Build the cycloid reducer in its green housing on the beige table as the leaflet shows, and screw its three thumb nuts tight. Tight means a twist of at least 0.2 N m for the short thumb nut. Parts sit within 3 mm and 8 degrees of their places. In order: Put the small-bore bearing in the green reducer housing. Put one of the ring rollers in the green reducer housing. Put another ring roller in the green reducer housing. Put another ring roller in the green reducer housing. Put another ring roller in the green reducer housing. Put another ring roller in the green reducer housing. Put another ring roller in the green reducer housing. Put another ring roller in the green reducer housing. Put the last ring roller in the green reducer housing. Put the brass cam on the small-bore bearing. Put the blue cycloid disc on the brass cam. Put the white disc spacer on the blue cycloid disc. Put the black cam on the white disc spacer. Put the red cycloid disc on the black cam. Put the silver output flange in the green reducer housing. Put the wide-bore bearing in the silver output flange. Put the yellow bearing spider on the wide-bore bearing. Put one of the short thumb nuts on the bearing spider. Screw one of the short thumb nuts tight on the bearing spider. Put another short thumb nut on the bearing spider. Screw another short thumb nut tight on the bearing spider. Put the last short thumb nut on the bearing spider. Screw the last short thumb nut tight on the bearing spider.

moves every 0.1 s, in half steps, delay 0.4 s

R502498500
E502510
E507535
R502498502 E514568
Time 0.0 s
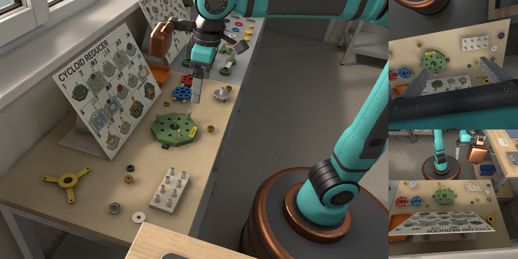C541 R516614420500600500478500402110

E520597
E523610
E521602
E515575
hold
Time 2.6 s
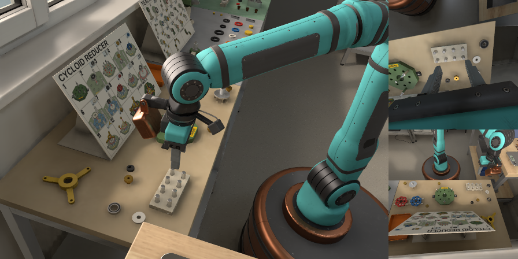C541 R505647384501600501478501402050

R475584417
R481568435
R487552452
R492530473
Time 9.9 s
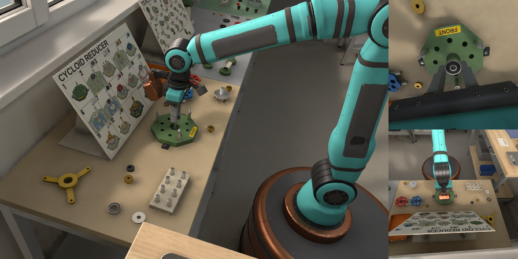C541 R501672461500600500478500402034

R502502500
R502506500
R502510502
R502512502
R502512500
R502512500
R502510500
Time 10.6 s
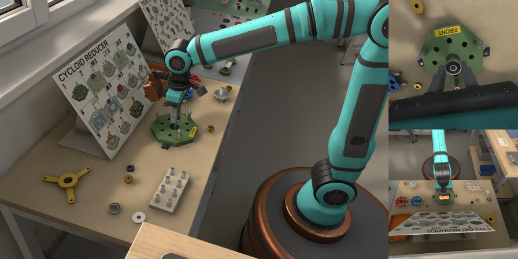C541 R501672461500600500478500402034

R502510500
R502512500
R502512500
R502512500
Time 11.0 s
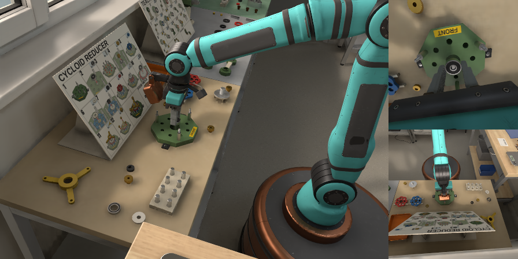C541 R501674461500600500478500402034

R502512500
R502512500
R502512500
R502512500
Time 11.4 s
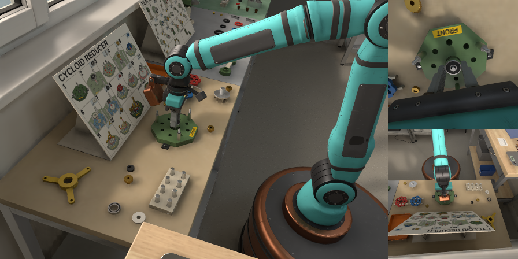C541 R501677461499600500478500402034

R502512500
R502512500
R502510500
R502506500
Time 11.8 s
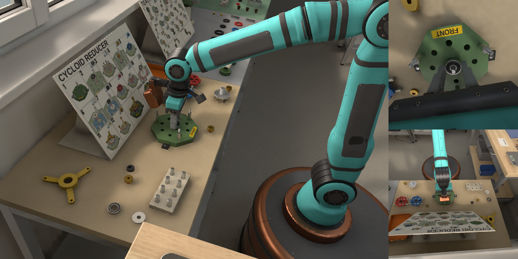C541 R501679461499600500478500402034

hold
hold
R502502500500500500510
R502502500500500500508
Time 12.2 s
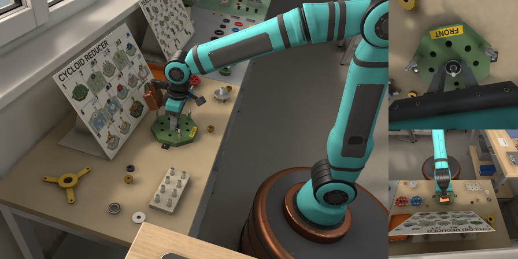C541 R501681461500600500478500402034

hold
hold
R502488498
R502466498
R501436487500496500500
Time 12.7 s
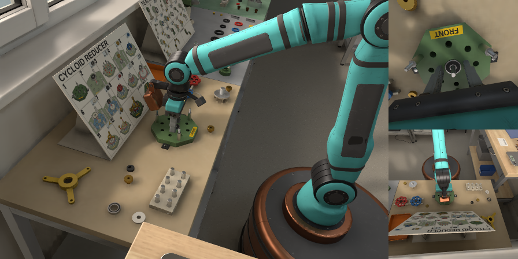C541 R501681461500600500478500402043

R504410472500490500500
R502402446500482500481
R504408420500474500500
R503430394500468500500
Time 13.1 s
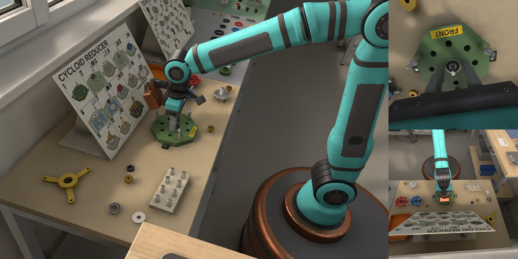C541 R501680461500600500478500402042

R503454378500462500500
R504478371498460500500
R502498368498458500500
R504516368498460500500
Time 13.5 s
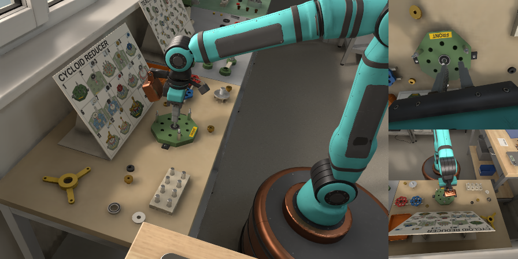C541 R502665452500600500488500401023

R504528370498464500500
R504540379498470500500
R504548393498476500500
R503550417498484500500
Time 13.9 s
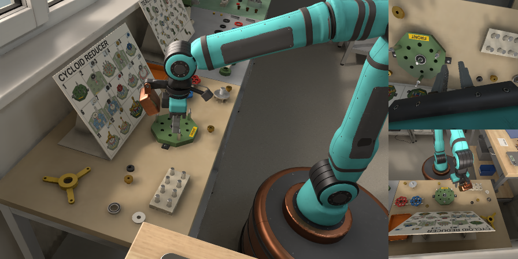C541 R502661431500600500510500401023

R503548443
R501538467
hold
hold
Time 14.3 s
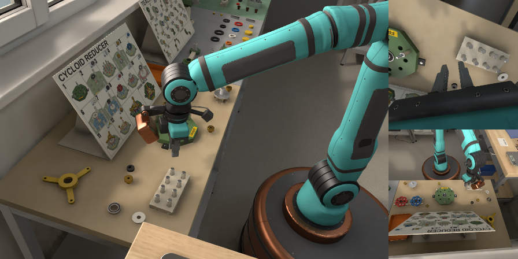C541 R502668412500600500527500404023

R502500499
hold
hold
R503514503
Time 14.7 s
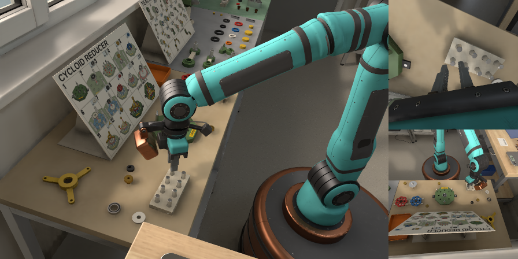C541 R502674406500600500529500404023

R503530503
R503540503500498500500
R501534502
R501522502
hold
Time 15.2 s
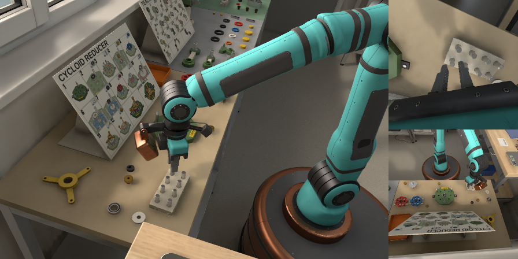C541 R502675406500600500529500404023

R502502501
R502498501500500500477
hold
hold
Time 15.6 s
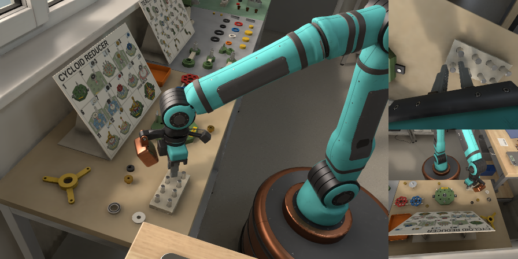C541 R502680407500600500530500405023

R502498501
hold
hold
R502478501
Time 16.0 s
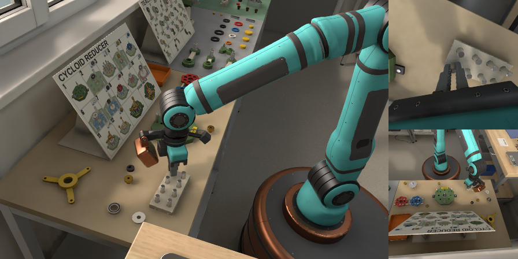C541 R502681407500600500530500405011

R501460503
R500446515
R497444530
R490444560
R483444587
R478448610
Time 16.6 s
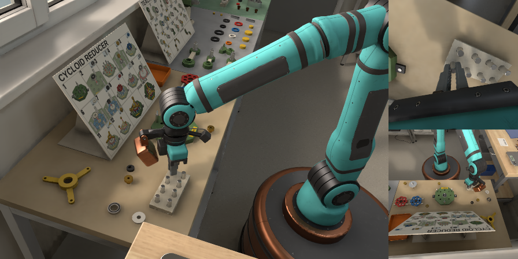C541 R502678407500600500530500405011

R476452622
R474460628
R473468632
R473478634
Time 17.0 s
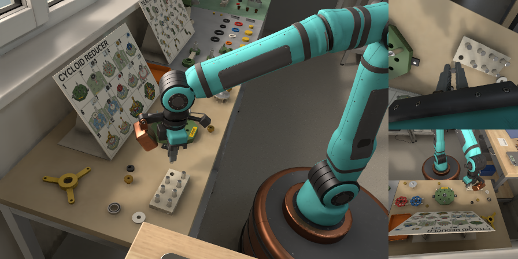C541 R501671412500600500530500405011

R473488634
R473506632
R476526624
R481550601
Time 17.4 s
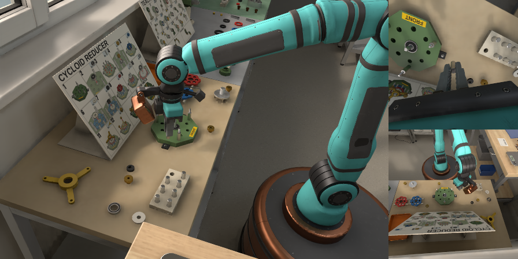C541 R496663434500600499530499405011

R486564571
R494564540
R498554518
R501534504501500503500
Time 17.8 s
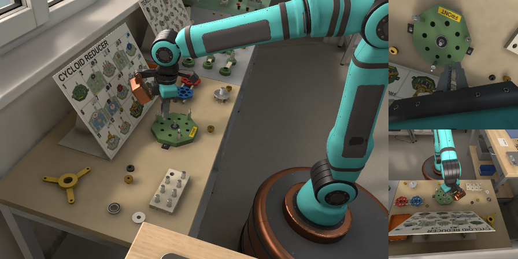C541 R492663455500600499530499405011

hold
hold
hold
hold
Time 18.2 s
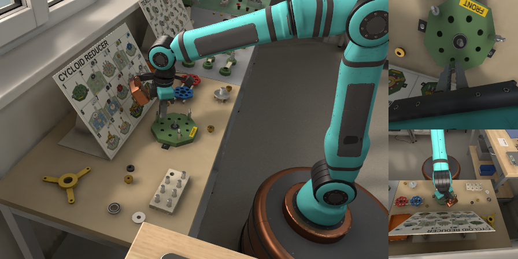C541 R490673464500600500530499405011

hold
R502500501
R502502501
R502506501
R502508501
R500510500
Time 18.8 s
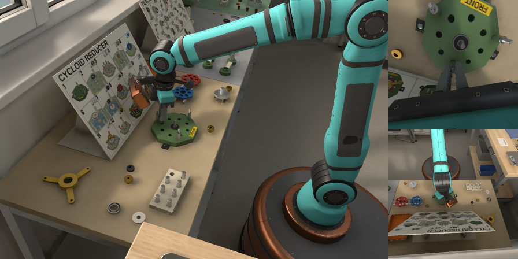C541 R490676464500600500530500405011

R500512500
R500512500
R502508501
R503504499
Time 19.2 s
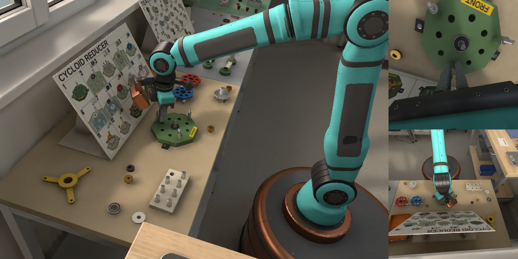C541 R490677464500600500530500405011

hold
hold
hold
R502500501500500500512
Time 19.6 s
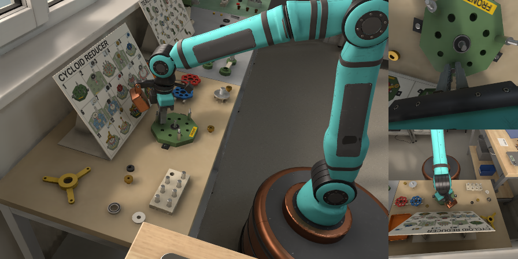C541 R490679464500600500530500405011

hold
hold
hold
R503492499
R503474499
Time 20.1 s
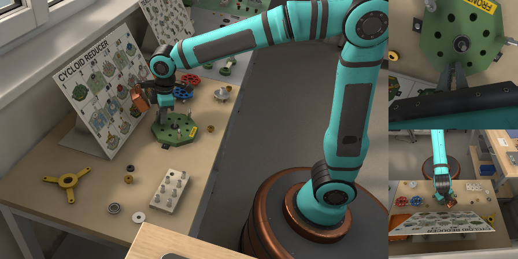C541 R490679464499600500530500405013

R501456496
R506448487
R511452470
R522464436
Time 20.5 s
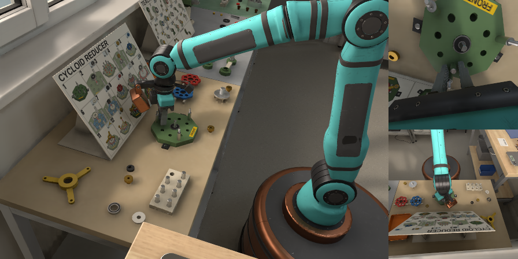C541 R490679464500600500530500405023

R534474406
R542484379
R548492366
R550498361
